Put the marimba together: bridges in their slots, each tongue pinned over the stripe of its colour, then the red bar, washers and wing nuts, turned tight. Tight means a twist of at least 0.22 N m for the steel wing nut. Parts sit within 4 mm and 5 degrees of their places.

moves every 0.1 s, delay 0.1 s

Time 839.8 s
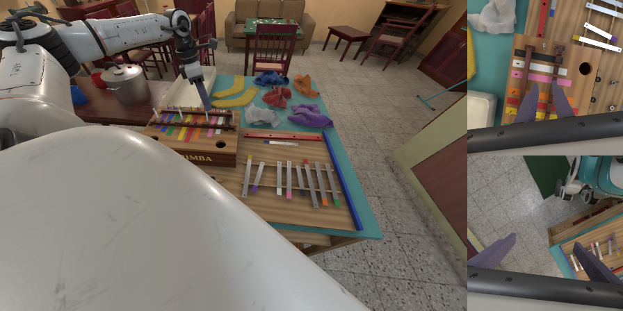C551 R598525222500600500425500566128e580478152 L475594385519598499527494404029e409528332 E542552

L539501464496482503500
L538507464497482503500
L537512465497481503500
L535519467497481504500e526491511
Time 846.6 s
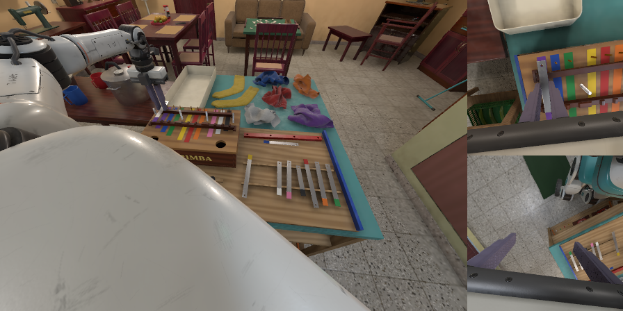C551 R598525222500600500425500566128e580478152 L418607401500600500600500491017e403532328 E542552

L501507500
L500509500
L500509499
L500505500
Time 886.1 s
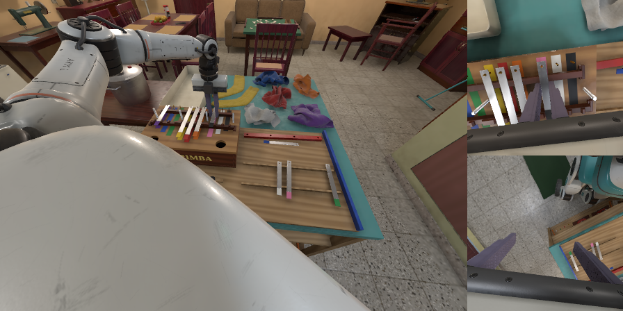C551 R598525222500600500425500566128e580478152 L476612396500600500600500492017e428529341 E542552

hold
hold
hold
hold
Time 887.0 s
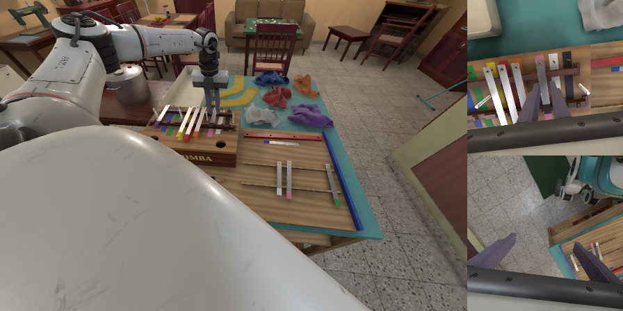C551 R598525222500600500425500566128e580478152 L478607394500600500600500492022e427528341 E542552

L538496463500502500500
L539497462e512493503
L539498462500501500500e517492504
L539499461500502500500e519494504
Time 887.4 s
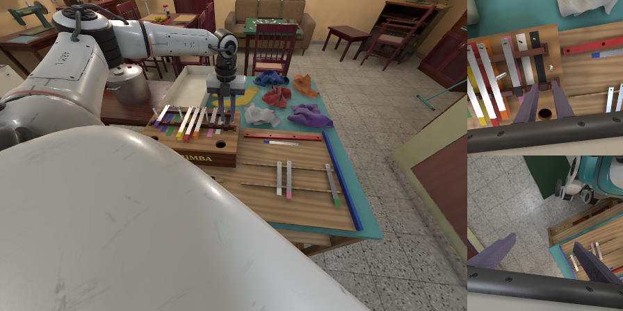C551 R598525222500600500425500566128e580478152 L495605378500600501599500490029e430526341 E542552

L538503461e521496504
L538507462499501500500e524497504
L538511463499502500500
L538515463
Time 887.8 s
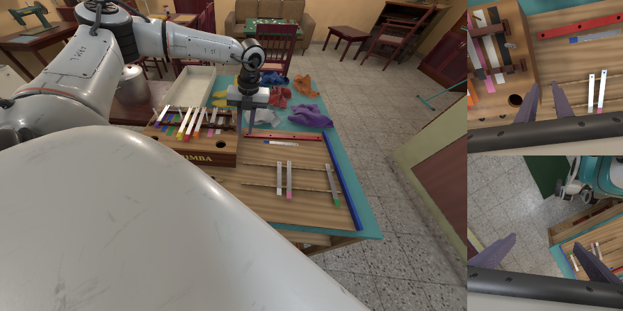C551 R598525222500600500425500566128e580478152 L512607361499600501599501487029e440523343 E542552

L536519464499501499500
L535522465500502499500
L535524465
L535524466500501499500e540507496
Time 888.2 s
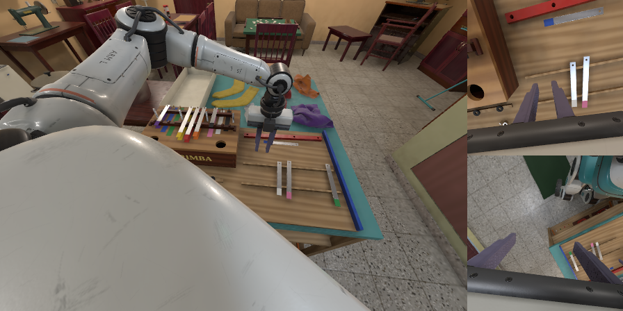C551 R598525222500600500425500566128e580478152 L528616345499600501599501485029e455526344 E542552

L534524466499501499500
L532523468499502499500
L526521475
L517517483
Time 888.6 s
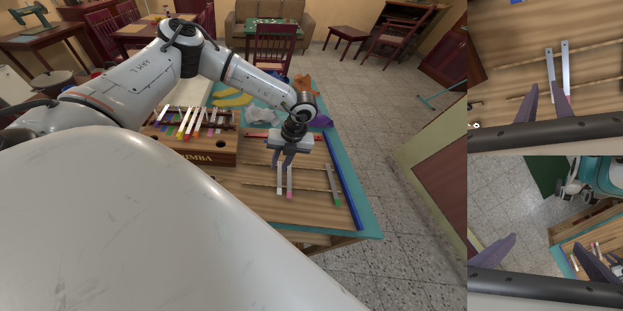C551 R598524222500600500425500566128e580477152 L543626331500600500598500483029e472529342 E542552

L508509492
hold
hold
hold
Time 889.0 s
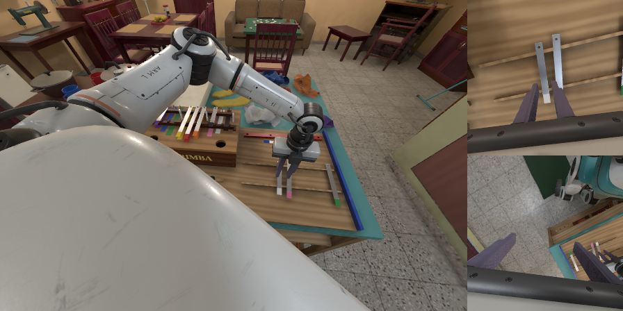C551 R598524222500600500425500566128e580477152 L546629328500600500599500483029e478532340 E542552

hold
L499511500
L498522499
L499526499
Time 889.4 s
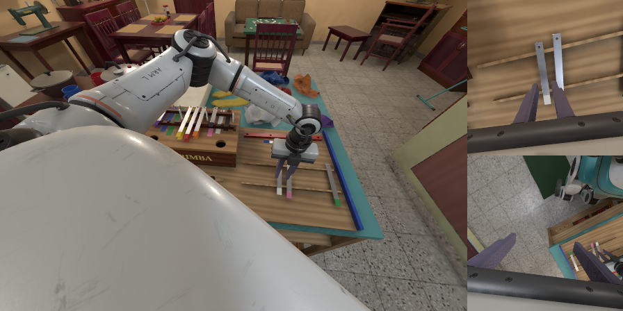C551 R598524222500600500425500566128e580477152 L546633328500600500599500483029e478533340 E542552

L500523500
L500513500
hold
L500500500
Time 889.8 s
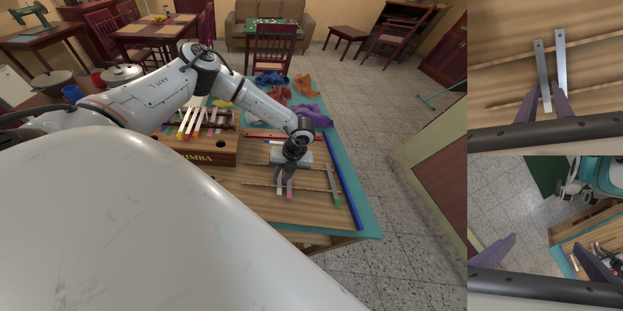C551 R598524222500600500425500566128e580477152 L545640328500600500598500483029e479539339 E542552

L500500500500500500471
hold
hold
hold
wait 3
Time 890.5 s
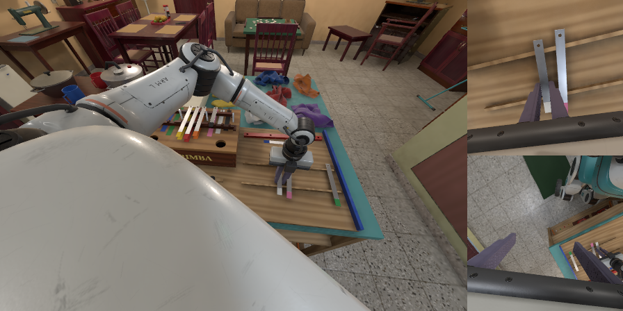C551 R598524222500600500425500566128e580477152 L545640328500600500598500483017e479539340 E542552

hold
L499489501
L497478503
L489470511
L479467520500499501500
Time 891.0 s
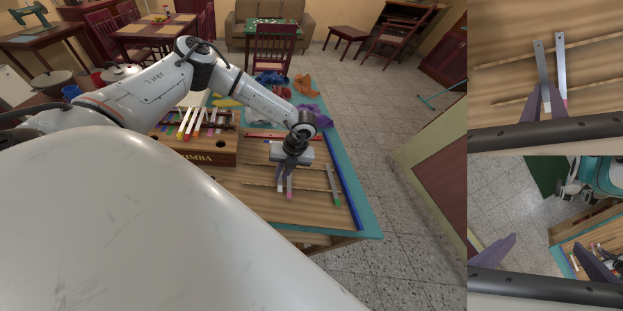C551 R598524222500600500425500566128e580477152 L544634329500600500598500483017e478536340 E542552

L472469526
L468472529500498500500e462483507
L467474531e461485505
L467474532500499501500e464486502
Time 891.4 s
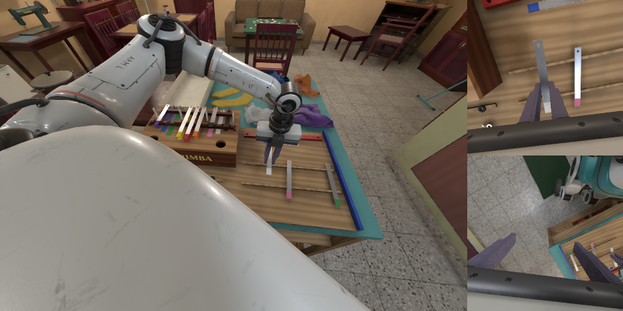C551 R598525222500600500425500566128e580478152 L532621340501600500599499485017e463529344 E542552

L467474531500499501500
L467474531500498501500
L467475531
L466476531500498501500
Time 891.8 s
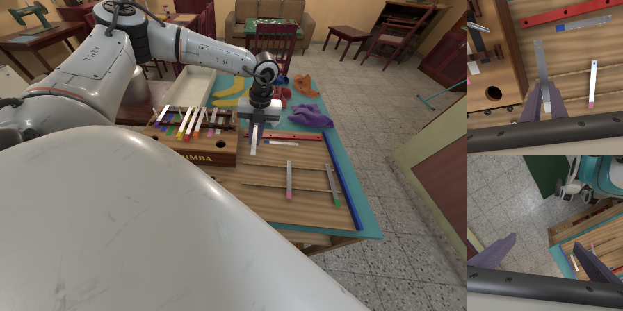C551 R598524222500600500425500566128e580478152 L517609354500600500599500487017e446524344 E542552

L466478533
L465482534501499500500
L463489534500498500500
L463496535e481501495
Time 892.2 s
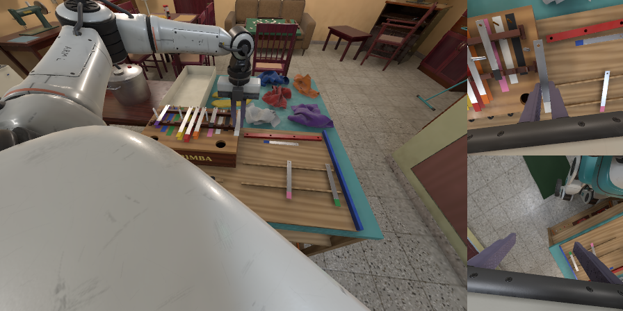C551 R598524222500600500425500566128e580478152 L501600369500600500599500489017e433523342 E542552

L464505535501498501500e485503496
L466512533e488506497
L475517523
L487518513
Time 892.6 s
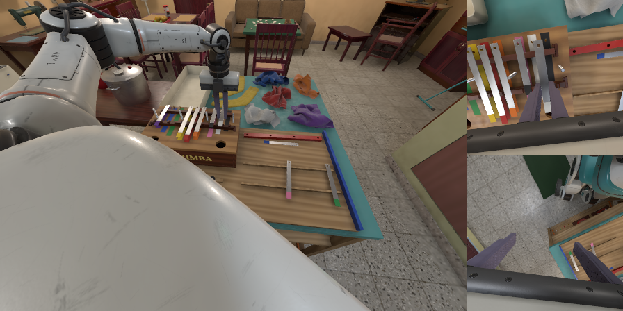C551 R598525222500600500425500566128e580478152 L486604383500600500600500491017e426525340 E542552

L495511506
hold
hold
hold
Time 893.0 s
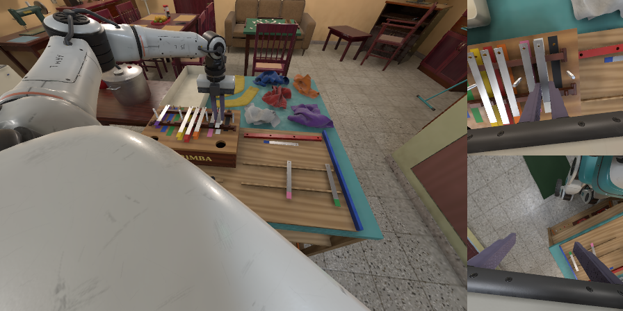C551 R598525222500600500425500566128e580478152 L483608385499600501600501491017e425527340 E542552

L500501499
L500503499
L499506499
L500507500
L500508500
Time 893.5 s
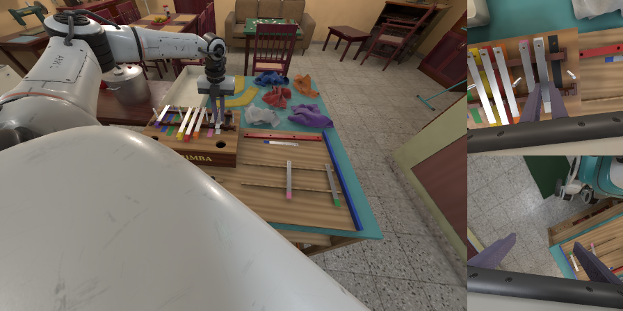C551 R598525222500600500425500566128e580478152 L483609385499600501600501491017e425527340 E542552

L500509500
hold
L500501500
hold
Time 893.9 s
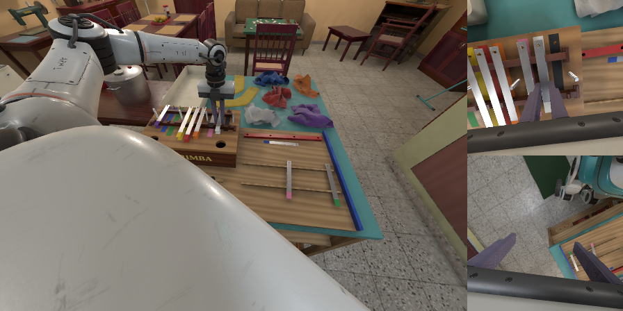C551 R598525222500600500425500566128e580478152 L483612385499600501600501491017e425528340 E542552

hold
L500500500500499500510
L500500500499499500505
hold
hold
